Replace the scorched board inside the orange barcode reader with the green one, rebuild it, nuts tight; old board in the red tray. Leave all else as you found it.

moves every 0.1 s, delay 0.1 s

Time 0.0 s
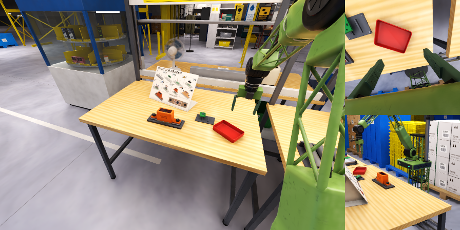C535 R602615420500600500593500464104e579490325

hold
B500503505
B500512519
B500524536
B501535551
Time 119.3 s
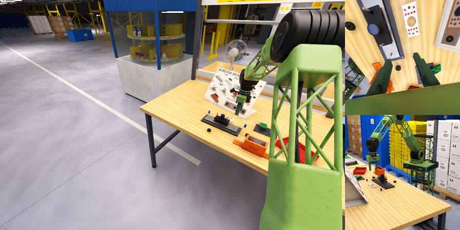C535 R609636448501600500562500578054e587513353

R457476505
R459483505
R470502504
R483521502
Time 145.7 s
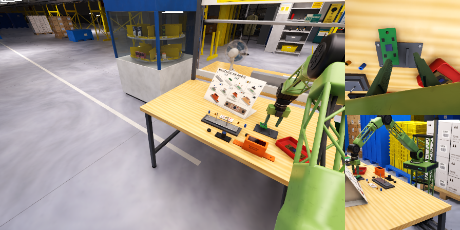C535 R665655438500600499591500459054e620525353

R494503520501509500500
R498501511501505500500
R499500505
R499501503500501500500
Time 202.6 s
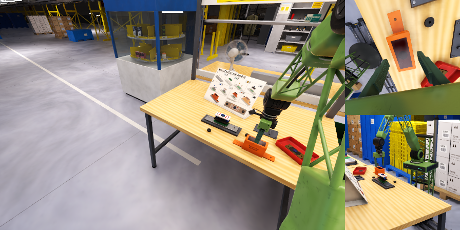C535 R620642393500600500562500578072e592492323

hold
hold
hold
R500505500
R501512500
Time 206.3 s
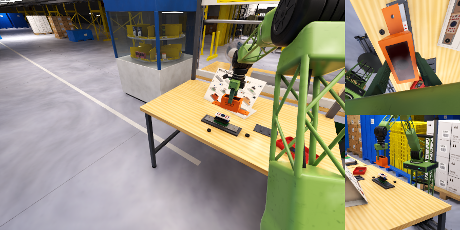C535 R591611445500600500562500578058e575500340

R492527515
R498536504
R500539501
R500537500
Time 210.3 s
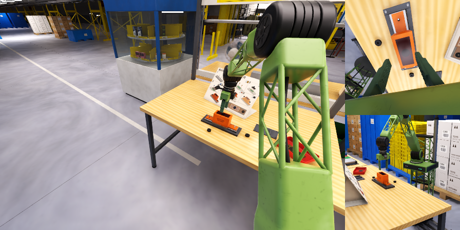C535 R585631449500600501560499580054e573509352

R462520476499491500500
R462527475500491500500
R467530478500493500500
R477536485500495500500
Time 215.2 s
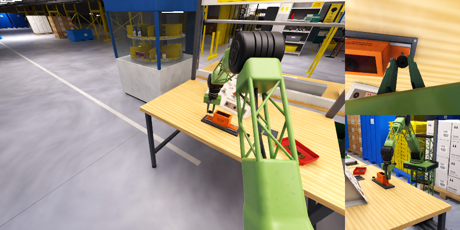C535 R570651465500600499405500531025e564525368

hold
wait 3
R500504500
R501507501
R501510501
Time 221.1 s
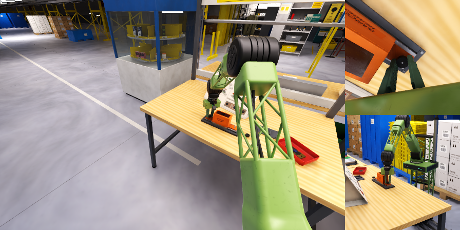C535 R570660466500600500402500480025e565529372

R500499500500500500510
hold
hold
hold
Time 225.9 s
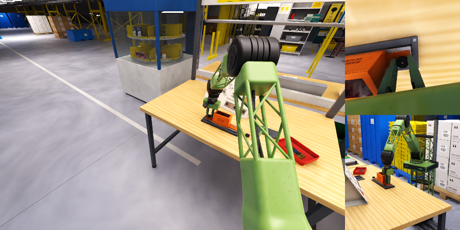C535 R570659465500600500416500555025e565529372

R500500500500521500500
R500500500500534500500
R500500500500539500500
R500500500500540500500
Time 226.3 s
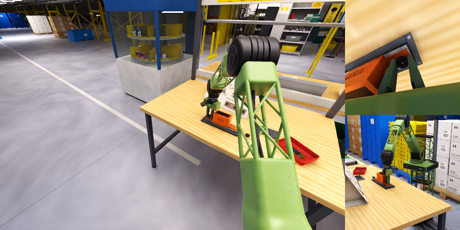C535 R570659465500600500441500581025e565529372

R500500500500540500500
R500500500500539500500
R500500500500539500500
R500500500500539500500
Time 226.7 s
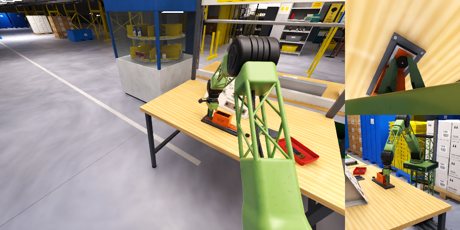C535 R570660465500600500498500600025e565529372

R500500500500540500500
R500500500500540500500
R500500500500539500500
R500500499500539500500
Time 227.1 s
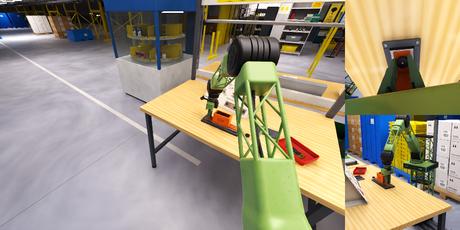C535 R570660466500600500555500583025e565529372

R500500499500540500500
R500500499500540500500
R500500500500539500500
R500500500499539500500
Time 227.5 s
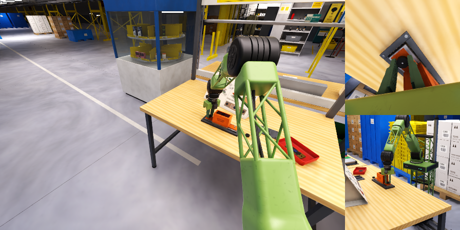C535 R570660466500600500593500537025e565529372

R500500500500540500500
R500500500500540499500
R500500499499539500500
R500500500500539500500
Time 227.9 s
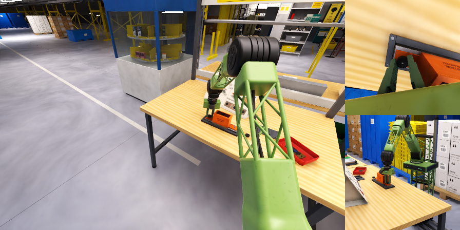C535 R570660466500600500597500478025e565529372

R500500500500539500500
R500500500500540500500
R500500500500540500500
R500500500500539500500
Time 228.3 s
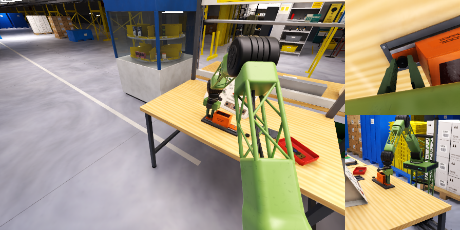C535 R570660465500600500567500426025e565529372

R500500500500539500500
R500500500500540500500
R500500500500540500500
R499500500500539500500
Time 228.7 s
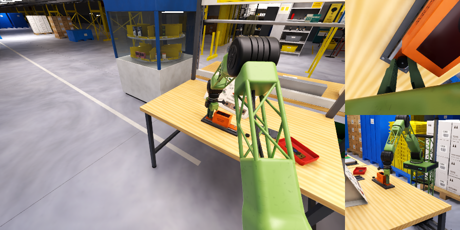C535 R570660465500600500514500401025e565529372

R500500500500539500500
R500500500500540500500
R500500500500540500500
R499500500500539500500
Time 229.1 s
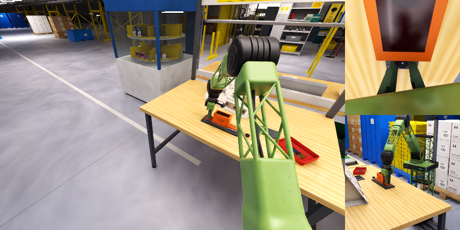C535 R570660465500600500455500411025e565529372

R500500500500539500500
R500500500500540500500
R500500500500540500500
R500500501500537500500
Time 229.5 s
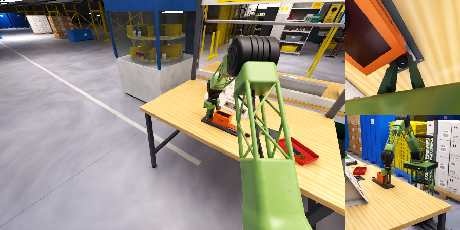C535 R570660465500600500412500452025e565529372

R500500501500524500500
hold
hold
hold
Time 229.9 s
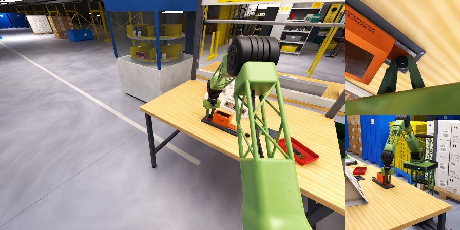C535 R570660465500600500402500479025e565529372

R500500500500500500510
hold
hold
hold
R500500500500492500500
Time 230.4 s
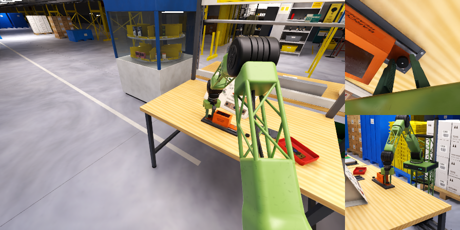C535 R570660465500600500402500480035e565529372

R500500500500477500500
R500500500500465500500
R500500500500461500500
R500500500500461500500
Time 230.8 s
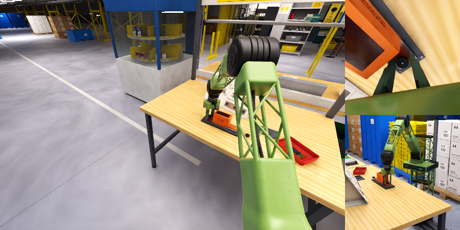C535 R570660465500600500413500451035e565529372

R500500500500461500500
R500500500500460500500
R500500500500460500500
R500500500500461500500
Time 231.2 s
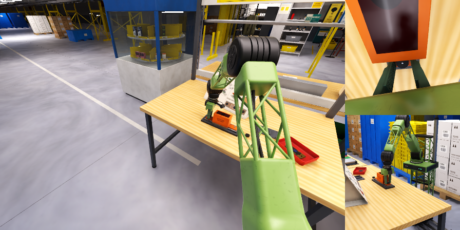C535 R570660465500600500457500410035e565529372

R500500500499461500500
R500500500499460500500
R500500500500460500500
R500499500500461500500
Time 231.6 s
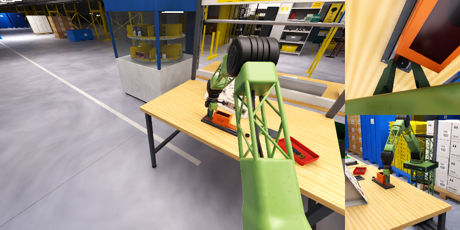C535 R570660465500600499516499401035e565529372

R500500500500461500500
R500501500500461500500
R500500500500461500500
R500499500500460500500
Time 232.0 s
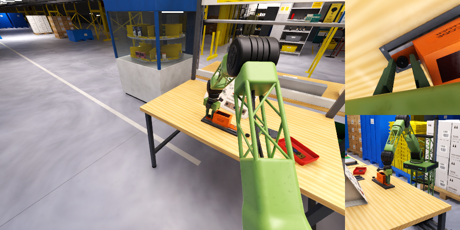C535 R570660465500600500569500427035e565529372

R500500500500460501500
R500500500500461500500
R500500500500461500500
R499500500500461500500
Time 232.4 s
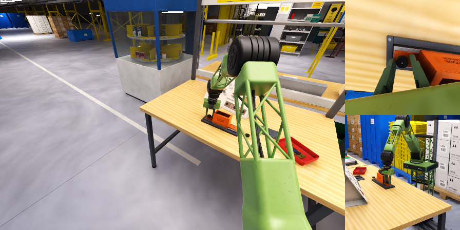C535 R570660465500600500598500480035e565529372

R500500500500461500500
R500500500499460500500
R500500500500460500500
R500501500500461500500
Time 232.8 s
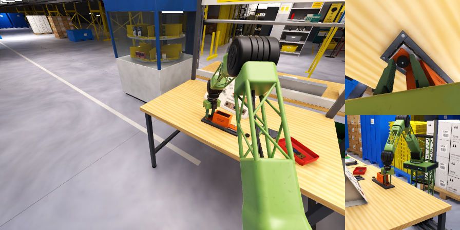C535 R570660465500600500592500539035e565529372

R500499500500461500500
R500500500500461500500
R500500500500461500500
R500500500500460500500
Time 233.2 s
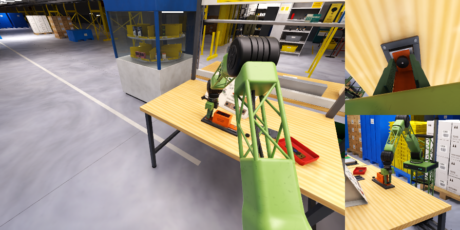C535 R570660465500600500554500584035e565529372

R500500500500460500500
R500500500500461500500
R500500500500461500500
R500500500500460500500
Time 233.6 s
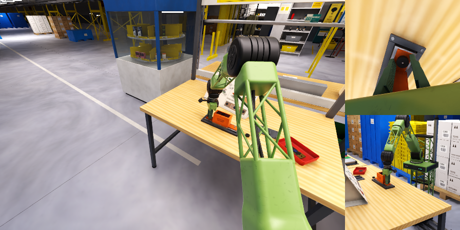C535 R570660465500600500496500600035e565529372

R500500500500460500500
R500500500500461500500
R500500500500461500500
R500500500500464500465
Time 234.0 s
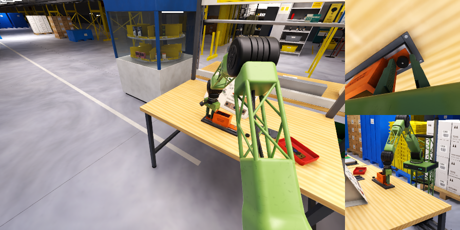C535 R570660465500600500440500580035e565529372

R500500500500478500500
R500500500500492500500
hold
hold
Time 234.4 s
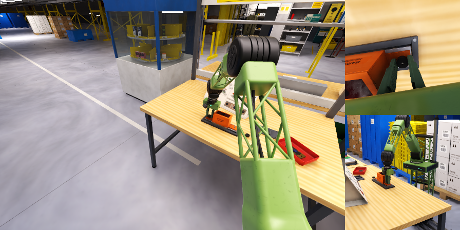C535 R570660465500600500416500554026e565529372

hold
R500500500500503500500
R500500500500517500500
R500500500500532500500
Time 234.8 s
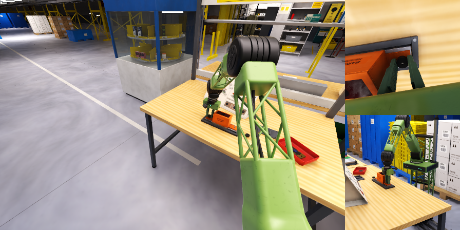C535 R570660465500600500417500556025e565529372

R500500500500538500500
R500500500500539500500
R500500500500540500500
R500500500500540500500
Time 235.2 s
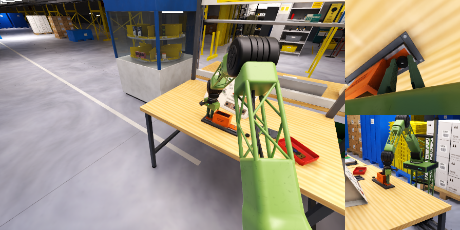C535 R570660465500600500457500590025e565529372

R500500500500539500500
R500500500500539500500
R500500500500540500500
R500500500500540500500
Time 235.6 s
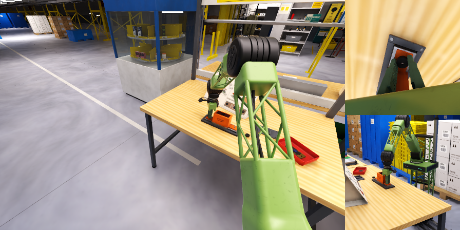C535 R570660465500600500516500599025e565529372

R500500500500539500500
R500500500500539500500
R500500500500539500500
R500500500500540500500
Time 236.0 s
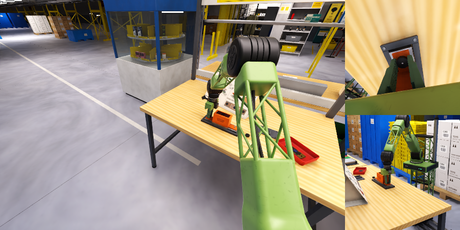C535 R570660466500600500569500572025e565529372

R500500500500540500500
R500500500500539499500
R500500500500539499500
R500500500500540500500
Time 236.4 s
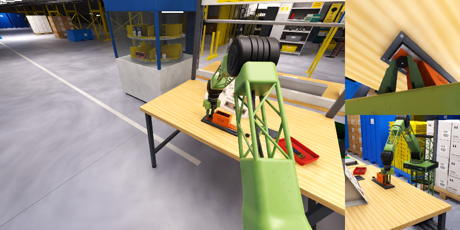C535 R570660466500600500598500520025e565529372

R500500499500540500500
R500500499500539499500
R500500500500539500500
R500500500500540500500
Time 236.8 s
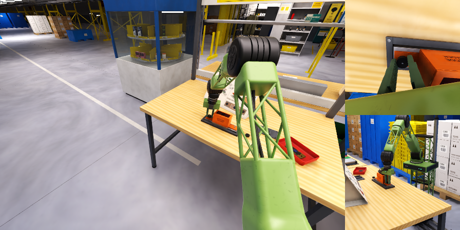C535 R570660465500600500592500461025e565529372

R500500500500540500500
R500500500500539500500
R500500500500539500500
R500500500500540500500
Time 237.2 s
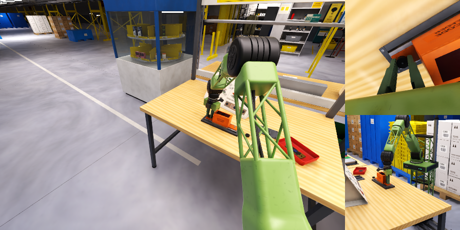C535 R570660465500600500553500415025e565529372

R500500500500540500500
R500500500500539500500
R500500500500539500500
R500500500500539500500
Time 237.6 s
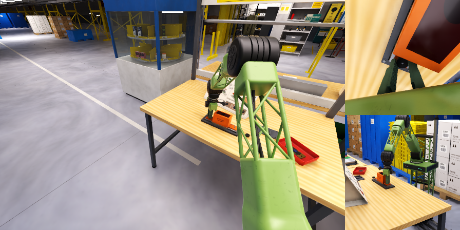C535 R570660465500600500496500400025e565529372

R500500500500540500500
R500500500500540500500
R500500500500539500500
R500500500500539500500
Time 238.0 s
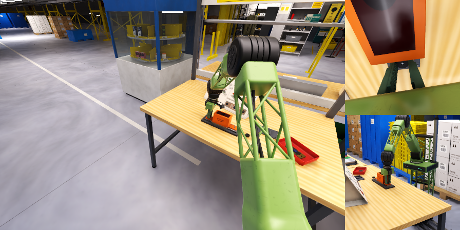C535 R570660465500600500439500420025e565529372

R500500500500540500500
R500500500500539500500
R500500500500528500500
R500500500500513500500
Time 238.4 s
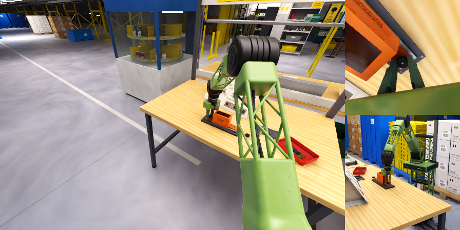C535 R570660465500600500405500468025e565529372

hold
hold
R500500500500500500510
hold
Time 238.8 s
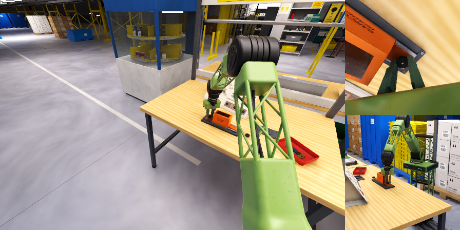C535 R570660465500600500402500480025e565529372

hold
hold
R500500500500496500500
R500500500500481500500
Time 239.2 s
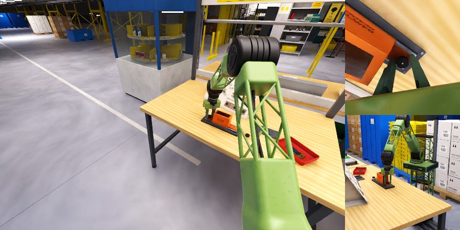C535 R570660465500600500402500480035e565529372

R500500500500467500500
R500500500500462500500
R500500500500461500500
R500500500499461500500
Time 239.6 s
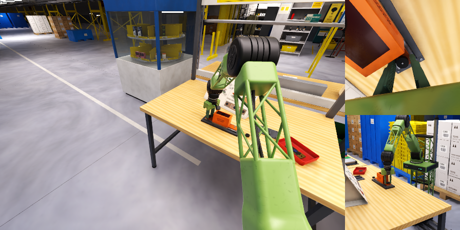C535 R570660465500600500419500442035e565529372

R500500500499461500500
R500500500500460500500
R500499500500460500500
R500500500500461500500
